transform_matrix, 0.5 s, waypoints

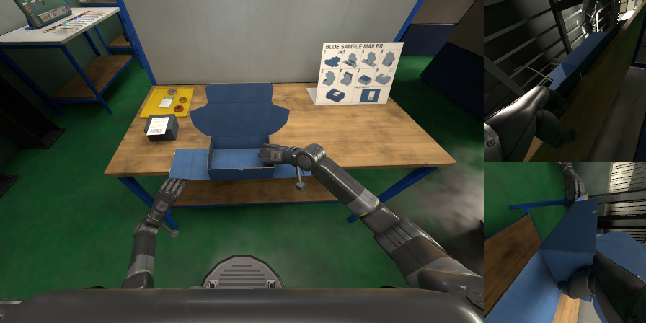R 529 -107 870, 71 0 -71, -1 100 -1, 0, tips 15 36 125, 22 48 124, 5 49 122, -12 49 121, -27 50 109. L 444 262 798, 96 -22 -14, 0 53 -85, 41, tips 15 -19 124, 21 -75 126, 4 -75 125, -12 -76 122, -27 -78 109. Base. Head 0 52. Camera 69 1 1428, 61 0 -79, 0 -100 0
right matrix: -0.708 -0.011 0.706 0.529 -0.014 1.000 0.002 -0.107 -0.706 -0.009 -0.708 0.870; gripper: 0.000; thumb: 0.015 0.036 0.125; index: 0.022 0.048 0.124; middle: 0.005 0.049 0.122; ring: -0.012 0.049 0.121; little: -0.027 0.050 0.109
left matrix: -0.263 0.002 0.965 0.444 -0.818 0.530 -0.224 0.262 -0.512 -0.848 -0.138 0.798; gripper: 0.041; thumb: 0.015 -0.019 0.124; index: 0.021 -0.075 0.126; middle: 0.004 -0.075 0.125; ring: -0.012 -0.076 0.122; little: -0.027 -0.078 0.109
base: 0.000 0.000 0.000
head: -0.001 0.900

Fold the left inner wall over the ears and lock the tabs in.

right matrix: -0.708 -0.017 0.706 0.525 -0.023 1.000 0.001 -0.109 -0.706 -0.016 -0.708 0.854; thumb: 0.019 0.070 0.109; index: 0.020 0.037 0.119; middle: 0.005 0.047 0.121; ring: -0.012 0.045 0.120
left matrix: -0.326 -0.009 0.945 0.441 -0.802 0.533 -0.271 0.248 -0.501 -0.846 -0.181 0.885; gripper: 0.042; thumb: 0.015 -0.018 0.125
